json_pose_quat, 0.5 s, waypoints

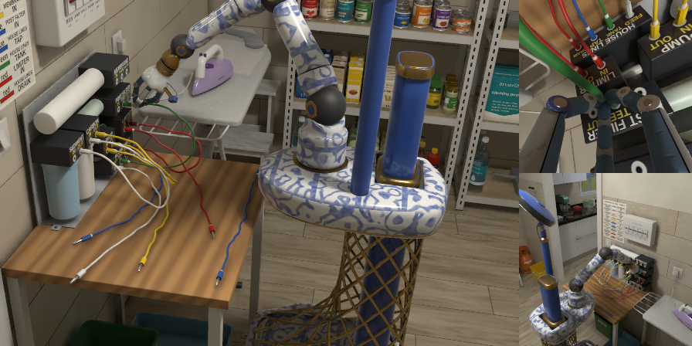R 658 -143 222, 60 0 -80, 68 52 51, 1, tips 0 -10 144, 10 2 144, -5 1 143. Base. Camera -39 1747 1075, 14 -87 -48, -98 -18 4
{"arm": {"position": [0.658, -0.143, 0.222], "rotation": [0.279, 0.463, 0.827, 0.155], "gripper": 0.001, "thumb": [0.000, -0.010, 0.144], "index": [0.010, 0.002, 0.144], "middle": [-0.005, 0.001, 0.143]}, "base": [0.000, 0.000, 0.000]}

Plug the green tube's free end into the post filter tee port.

{"arm": {"position": [0.655, -0.142, 0.221], "rotation": [0.282, 0.464, 0.825, 0.159], "gripper": 0.024, "thumb": [0.000, -0.021, 0.146], "index": [0.018, 0.010, 0.147], "middle": [-0.019, 0.011, 0.147]}}
